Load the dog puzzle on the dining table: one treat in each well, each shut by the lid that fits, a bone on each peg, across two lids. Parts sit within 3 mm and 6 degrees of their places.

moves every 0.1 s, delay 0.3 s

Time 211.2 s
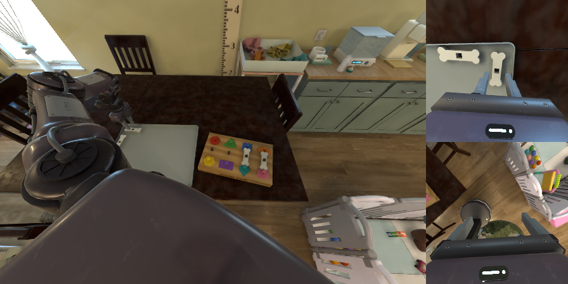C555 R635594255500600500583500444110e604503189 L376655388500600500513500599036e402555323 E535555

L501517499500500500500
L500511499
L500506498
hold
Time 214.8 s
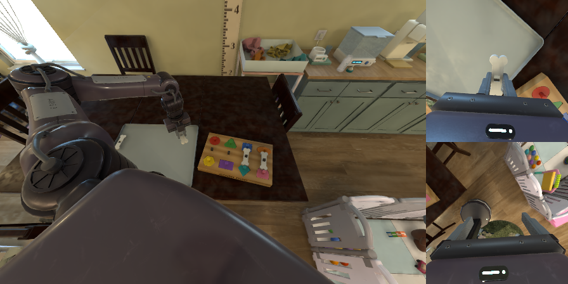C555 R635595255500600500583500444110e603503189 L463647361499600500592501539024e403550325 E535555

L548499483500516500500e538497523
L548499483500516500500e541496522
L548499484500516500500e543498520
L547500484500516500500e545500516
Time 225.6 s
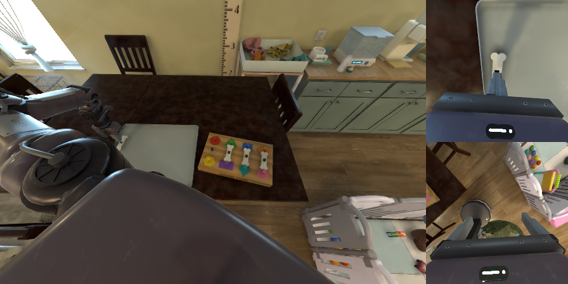C555 R635594255500600500583500444110e604503190 L368657364500600500599500489000e386551301 E535555

hold
L501498498500500500536
L501498498
hold
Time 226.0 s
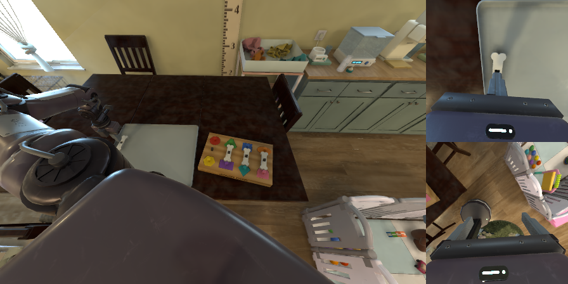C555 R635594255500600500583500444110e604503189 L368658364500600500599500489000e386551301 E535555

hold
hold
hold
hold
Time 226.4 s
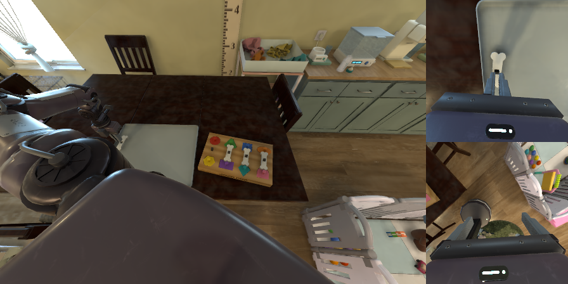C555 R635594255500600500583500444110e604503190 L368657364500600500599500489022e386551301 E535555

hold
L500500499
L500505499
L501511500
L501513500
L500513499
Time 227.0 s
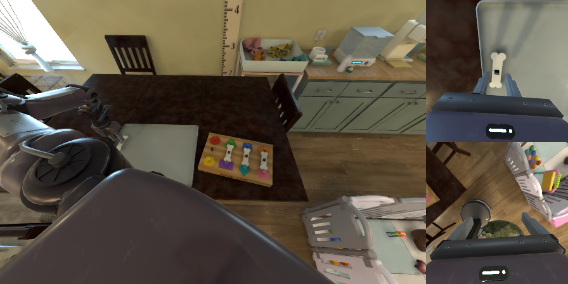C555 R635594255500600500583500444110e604503190 L368658364500600500599500489036e386551302 E535555

L500509499
L501505499
L500502498
hold
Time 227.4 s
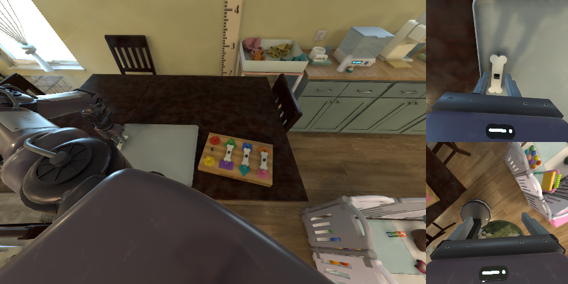C555 R635594255500600500583500444110e604503189 L368664364500600500599500489036e388552305 E535555

hold
hold
L500499499500500500484
hold
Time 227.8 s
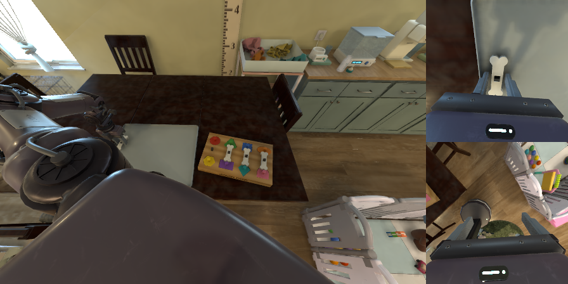C555 R635594255500600500583500444110e604503189 L368665364500600500599500489036e388552306 E535555

hold
L501499498
hold
hold
L500492499500500500495
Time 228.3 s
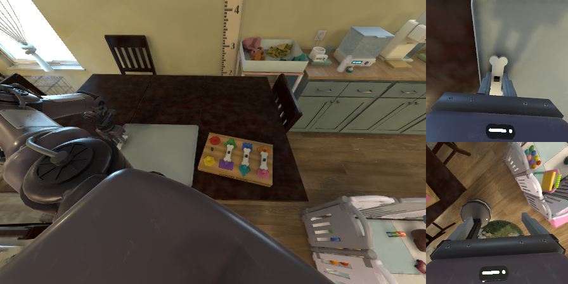C555 R635594255500600500583500444110e604503189 L368665364500600500599500489024e388552306 E535555

L500479499
L507468498
L517462496500501500500
L530466494
